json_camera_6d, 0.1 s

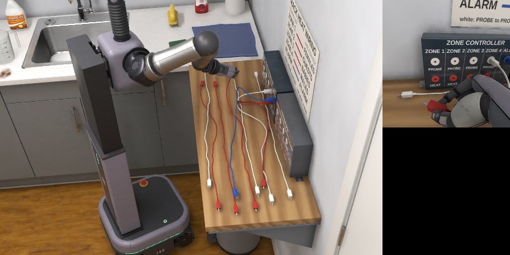R 188 -245 2071, 35 7 93, 89 27 -36, 2, tips 12 28 104, 13 50 105, 5 37 54, -9 35 48. Base. Camera 1328, -5 -73 -68
{"arm": {"position": [0.188, -0.245, 2.071], "rotation": [0.280, -0.959, -0.033, 0.894, 0.273, -0.356], "gripper": 0.002, "thumb": [0.012, 0.028, 0.104], "index": [0.013, 0.050, 0.105], "middle": [0.005, 0.037, 0.054], "ring": [-0.009, 0.035, 0.048]}, "base": [0.000, 0.000, 0.000]}

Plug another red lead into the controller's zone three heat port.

{"arm": {"position": [0.200, -0.231, 2.042], "rotation": [0.447, -0.887, -0.117, 0.730, 0.437, -0.525], "gripper": 0.000, "thumb": [0.014, 0.044, 0.098], "index": [0.016, 0.035, 0.099], "middle": [0.005, 0.038, 0.052], "ring": [-0.009, 0.035, 0.047]}, "base": [0.000, 0.000, 0.000]}
